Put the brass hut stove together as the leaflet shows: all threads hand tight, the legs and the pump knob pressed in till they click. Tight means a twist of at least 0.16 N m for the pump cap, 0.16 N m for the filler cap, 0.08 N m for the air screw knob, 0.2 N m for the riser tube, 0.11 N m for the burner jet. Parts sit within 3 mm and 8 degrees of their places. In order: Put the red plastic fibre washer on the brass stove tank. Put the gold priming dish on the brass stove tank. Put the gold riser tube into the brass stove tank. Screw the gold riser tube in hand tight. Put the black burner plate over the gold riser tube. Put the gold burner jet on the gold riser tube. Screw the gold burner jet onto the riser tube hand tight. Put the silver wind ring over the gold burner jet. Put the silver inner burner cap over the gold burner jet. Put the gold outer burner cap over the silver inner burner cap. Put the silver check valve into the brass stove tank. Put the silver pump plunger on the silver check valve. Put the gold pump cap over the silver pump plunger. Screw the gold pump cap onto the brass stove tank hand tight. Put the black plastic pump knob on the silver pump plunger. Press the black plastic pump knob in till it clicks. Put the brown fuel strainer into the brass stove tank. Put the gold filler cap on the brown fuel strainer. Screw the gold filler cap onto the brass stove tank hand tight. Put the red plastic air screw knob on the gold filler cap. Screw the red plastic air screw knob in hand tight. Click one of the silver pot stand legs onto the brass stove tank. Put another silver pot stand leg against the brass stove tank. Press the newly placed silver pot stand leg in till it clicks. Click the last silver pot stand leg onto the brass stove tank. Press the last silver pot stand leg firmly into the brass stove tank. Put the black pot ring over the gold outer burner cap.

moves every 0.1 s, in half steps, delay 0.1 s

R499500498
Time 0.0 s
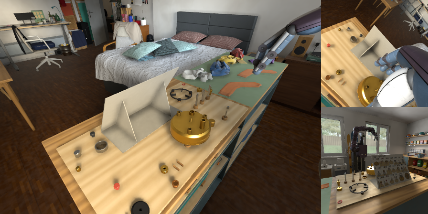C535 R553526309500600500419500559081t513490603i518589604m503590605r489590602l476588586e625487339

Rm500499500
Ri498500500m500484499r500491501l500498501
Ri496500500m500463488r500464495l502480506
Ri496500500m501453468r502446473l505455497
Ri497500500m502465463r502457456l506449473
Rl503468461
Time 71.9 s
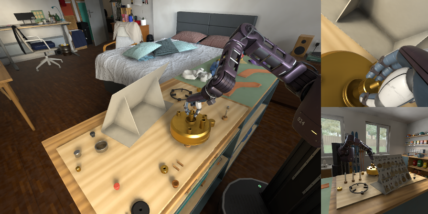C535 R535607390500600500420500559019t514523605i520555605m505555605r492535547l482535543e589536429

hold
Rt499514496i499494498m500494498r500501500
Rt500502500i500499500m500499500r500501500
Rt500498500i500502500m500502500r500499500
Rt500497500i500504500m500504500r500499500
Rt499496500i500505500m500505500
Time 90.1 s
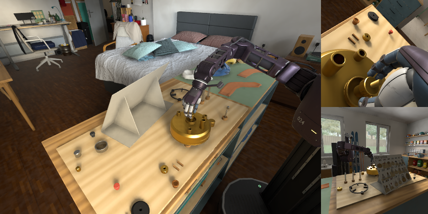C535 R535608391500600501438501421031t512517605i520561606m505561605r492534555l482533550e598553453

R500500498498408500500
R502500496500416502500
R502498496500444502500
R502498498500476500500
hold
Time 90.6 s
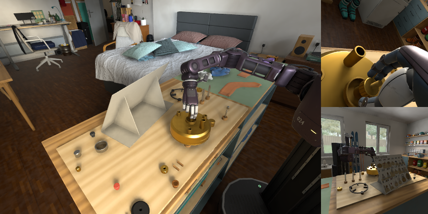C535 R535608391500600499501499400031t512517605i520561606m505561605r492534555l482533550e589564447

hold
R502500498t500505500i500495500m500497500
Rt500506500i500494500m500495500
Rt500506500i500494500
Rt500505500i500498500m500495500
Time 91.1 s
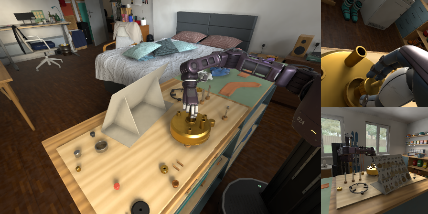C535 R535608391500600500502500400024t512522605i520557606m505558605r492534555l482533550e589564447

Rt501507498i499496499m500497499l500500499
Rt502515495i499492497m500494497r500500498l500500498
R502500498500502500500t502523491i498488496m500490495
R502498498500520500500t502521492r500500497l501500498e512488512
R502498498500544500500t502521492i498488496m499489496l501500498
R502498498500568502500r500500498
R502498500502588502500r500500498l500500498
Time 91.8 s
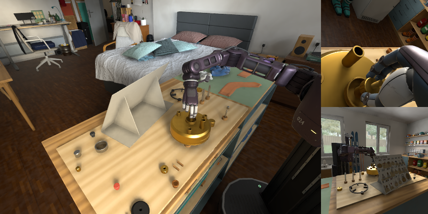C535 R535608391500600500486500401020t513524604i520556605m505557605r492534552l483533548e591562449

R500498500500594500500e534446518
R500498498498592500500r500500498l500500498
R502498498498590500500
R502498500500590500500r499500498l500500498e498484490
R500498500500594500500
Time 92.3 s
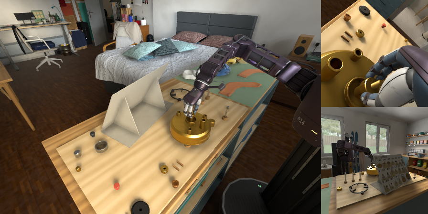C535 R535608390500600500419500442019t513525604i520556605m505557605r492534550l483533545e598550452

R500498500500602500500
R500498500500608500500
R500498498500608500500t501521493r500501499l500501499e460458420
R500498500500598500500e470436404
R502498502502572500500e484440416
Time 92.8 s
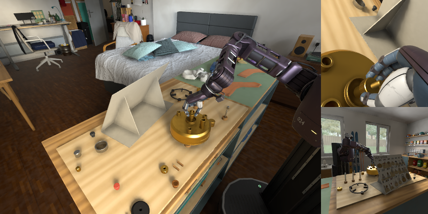C535 R535608390500600499405501530019t513524604i521556605m505556605r491534548l482533543e591544440

R502498502502536500500
R502498502500510500500
Rt501522492i498489497m500491497r500501499l500501500
hold
hold
